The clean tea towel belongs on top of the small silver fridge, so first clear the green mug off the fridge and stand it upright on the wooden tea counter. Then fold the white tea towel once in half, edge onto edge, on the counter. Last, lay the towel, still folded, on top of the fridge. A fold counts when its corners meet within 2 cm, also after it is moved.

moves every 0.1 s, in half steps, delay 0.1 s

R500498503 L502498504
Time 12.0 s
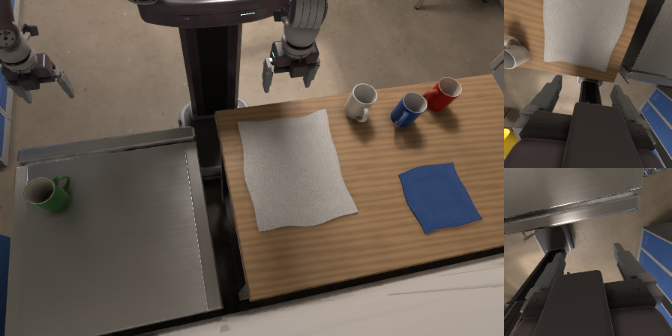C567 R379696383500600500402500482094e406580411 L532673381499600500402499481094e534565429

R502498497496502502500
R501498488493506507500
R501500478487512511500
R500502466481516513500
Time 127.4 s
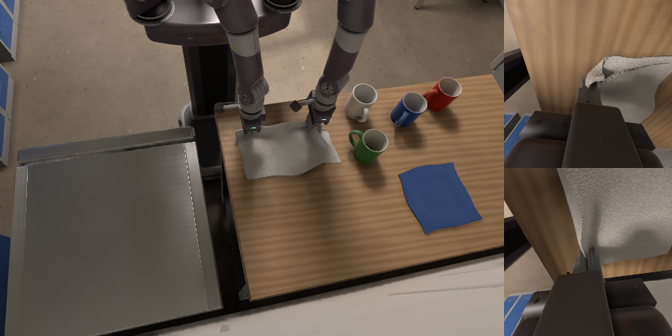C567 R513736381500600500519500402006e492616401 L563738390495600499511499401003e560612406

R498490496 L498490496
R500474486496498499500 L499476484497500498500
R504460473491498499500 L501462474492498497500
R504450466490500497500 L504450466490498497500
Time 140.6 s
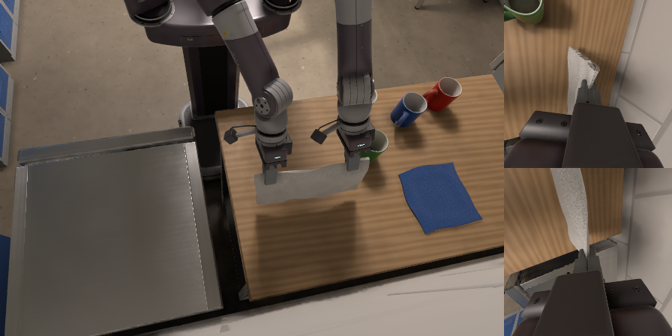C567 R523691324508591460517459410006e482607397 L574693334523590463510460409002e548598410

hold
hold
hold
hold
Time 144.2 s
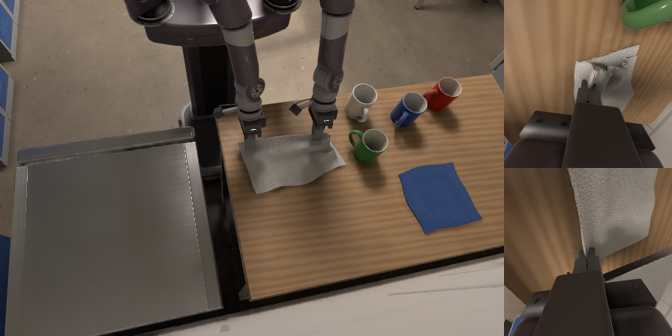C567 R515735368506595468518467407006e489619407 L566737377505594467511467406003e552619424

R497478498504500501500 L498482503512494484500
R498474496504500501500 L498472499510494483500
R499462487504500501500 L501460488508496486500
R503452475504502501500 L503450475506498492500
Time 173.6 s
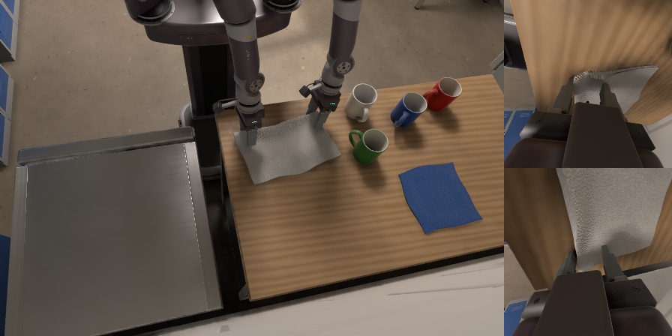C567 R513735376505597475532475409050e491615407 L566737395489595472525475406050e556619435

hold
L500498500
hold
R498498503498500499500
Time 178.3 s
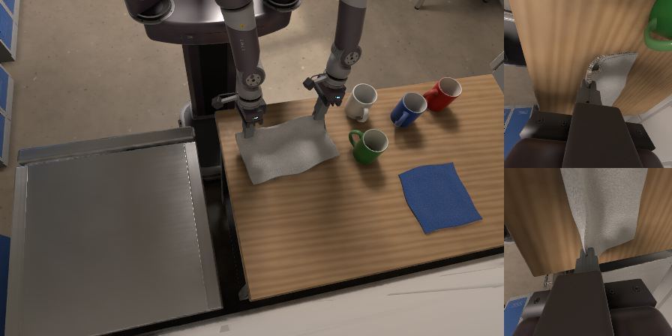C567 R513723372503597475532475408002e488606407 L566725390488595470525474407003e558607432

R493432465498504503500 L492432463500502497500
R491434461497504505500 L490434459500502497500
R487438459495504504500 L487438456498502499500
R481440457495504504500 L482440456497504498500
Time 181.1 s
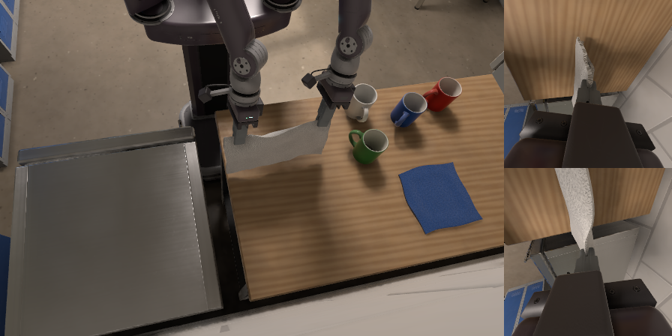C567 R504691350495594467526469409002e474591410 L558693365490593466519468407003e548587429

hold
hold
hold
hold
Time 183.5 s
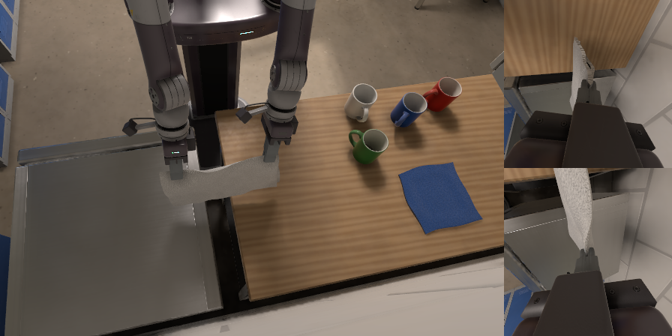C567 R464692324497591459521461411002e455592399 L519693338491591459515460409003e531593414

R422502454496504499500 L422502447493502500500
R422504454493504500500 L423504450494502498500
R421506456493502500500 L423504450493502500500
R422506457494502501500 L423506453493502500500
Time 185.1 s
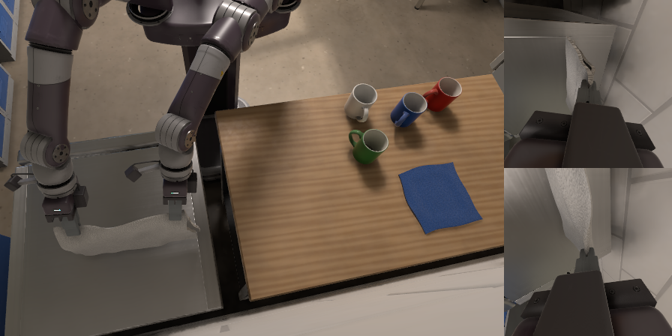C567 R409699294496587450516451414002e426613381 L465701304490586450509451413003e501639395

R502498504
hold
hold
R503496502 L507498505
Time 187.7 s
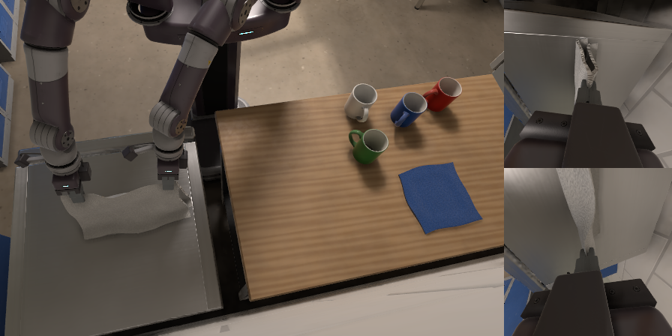C567 R400718322491595472518474405002e421612384 L456719333487595471512472405003e495629401

R486540564515500503500 L488540562515500503500
R489544561513500502500 L489544561513500502500
R490544559512500501500 L488544558512500504500
R491542555510500503500 L491544555510500503500
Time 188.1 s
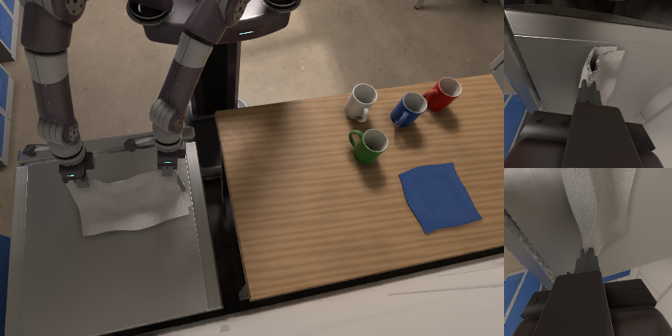C567 R397728335490598481519483403002e418615384 L453729346485597480512482402003e493630403

R491538550510500503500 L491540550510500503500
R493534544509500501500 L492538546508500503500
R495532538506500502500 L493536537506500502500
R497530535506500502500 L496534534506500502500
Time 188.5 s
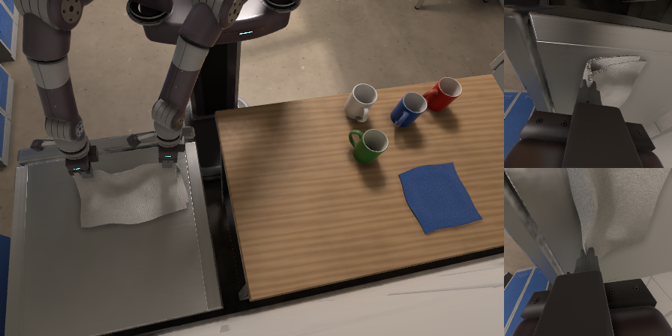C567 R395736344488598487519490402002e415619383 L451738355484598486513488402003e490633404

R497528532 L495530531506500502500
R496522527503500502500 L496526527
R498516520503500502500 L497520522502500501500
R501508513 L500510514502500501500
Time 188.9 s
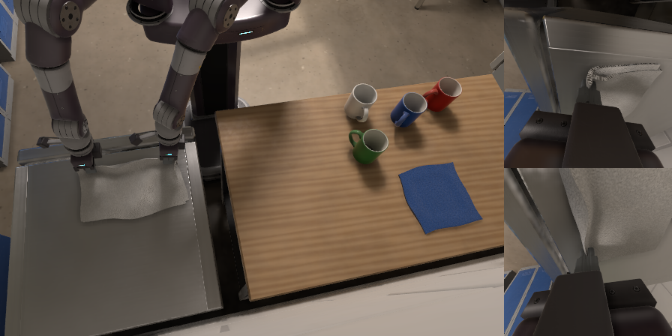C567 R394742350487599490519493402002e414622383 L450744360483598489513491401003e489636405

hold
R500496503
hold
hold
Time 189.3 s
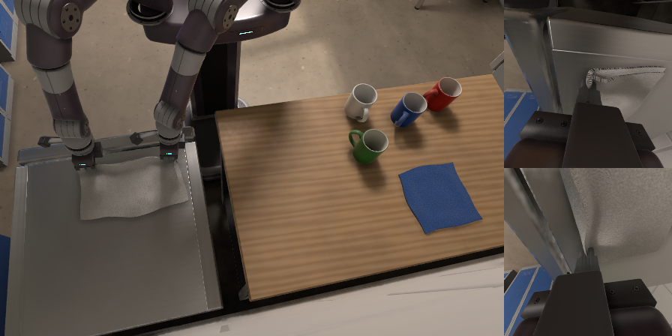C567 R394742350487599490519493402002e414623383 L450744361483598489513491401003e489636405

hold
L500496500
hold
L500498500
hold
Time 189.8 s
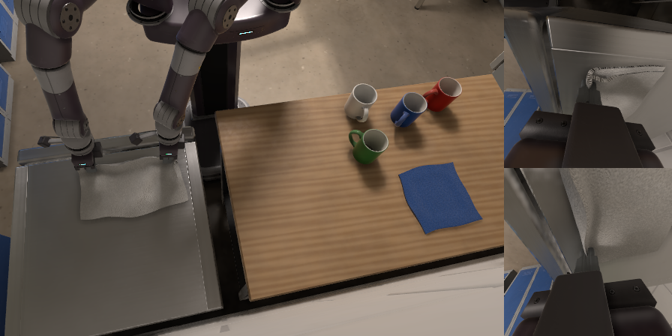C567 R394742350487599490519493402002e414622383 L449744361483598489513491401003e489636405

hold
hold
R500498510500500500514 L500498510500500500513
R498498516500500500530 L500498517500500500529
R499496519 L499496519
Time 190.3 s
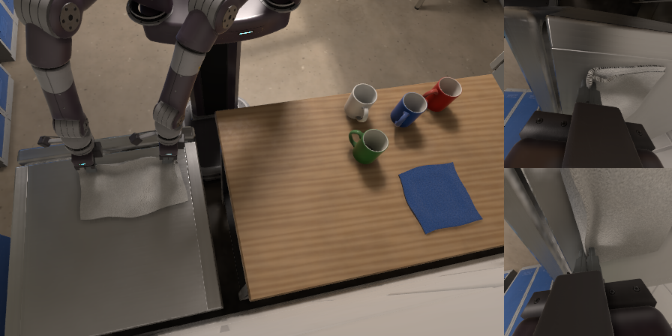C567 R394742351487599490519493402030e413622383 L449744362483598489513491401018e488636405

R499496519500500500516 L499496519500502500517
R499496519 L499498519
R499494519 L497494518
R501478513 L499478512
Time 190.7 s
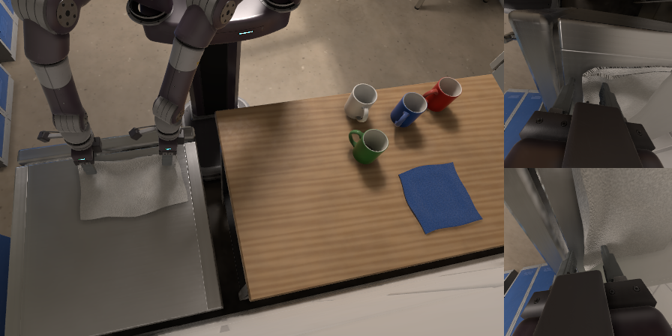C567 R393742354487599490519493402048e413621385 L449744365483598489512491401048e488634406

R503458510 L504458508
R508438516 L513438516
R515426528 L521424525
R521418539 L529418535
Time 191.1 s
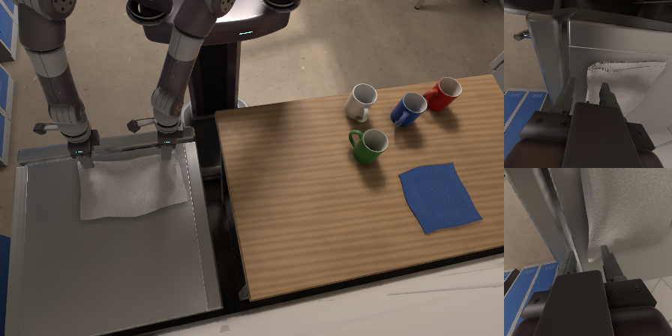C567 R394732358487599490519493402048e415609390 L450734368483598489512491401048e490622410

R524418546 L534418542
R525420547e529436560 L534420542
R525424545e532442562 L534424539
R519440536e522452548 L527440531e521466522
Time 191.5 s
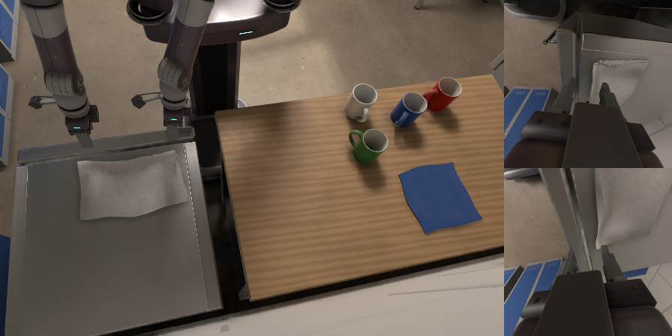C567 R398716366487599490519492402048e419597400 L456718375483598489512491401048e495608417

R511458525 L518458523e518468523
R506480512 L509480511
hold
L502500501
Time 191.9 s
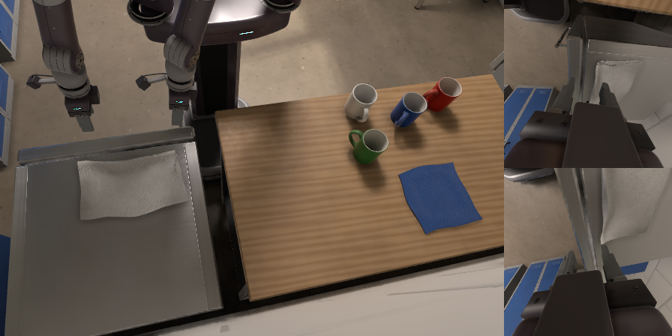C567 R401707371487599490519493402048e423589407 L460709379483598489512491401048e500600422

hold
hold
hold
R502498504 L502498504
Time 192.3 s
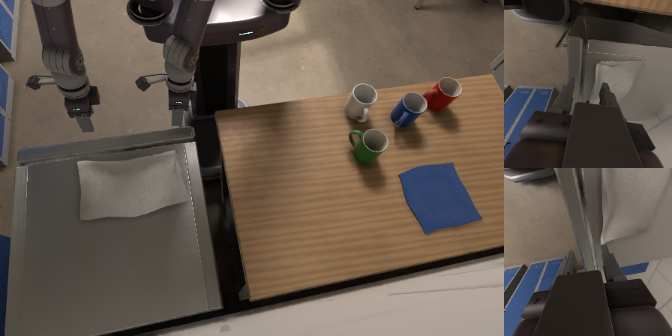C567 R401707371487599491519493402048e423590407 L460709379483598490512491401048e500600422

L502498504
hold
L503498502
hold
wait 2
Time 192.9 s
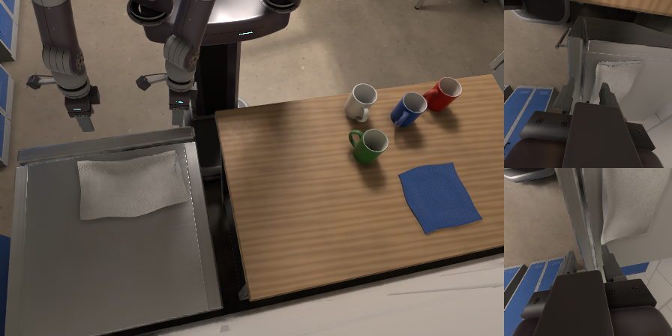C567 R401707371487599491519493402048e423590407 L460709379483598490512491401048e500600422

hold
hold
hold
hold
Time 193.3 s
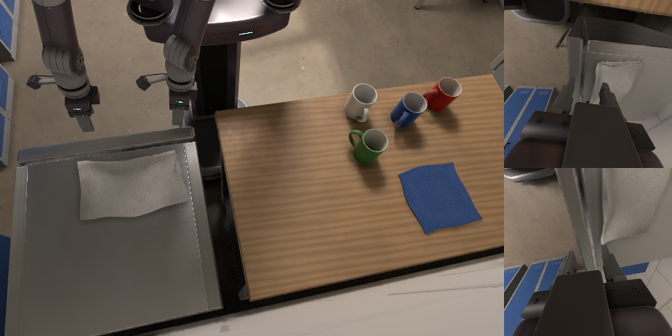C567 R401707371487599491519493402048e423590407 L460709379483598490512492401048e500600422

hold
hold
hold
hold
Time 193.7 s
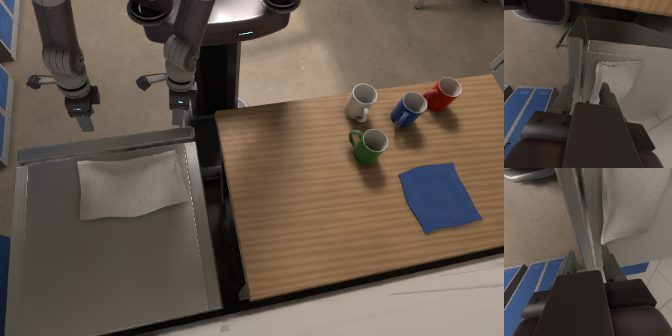C567 R401707371487599491519493402048e423590407 L460709379483598490512492401048e500600422

done
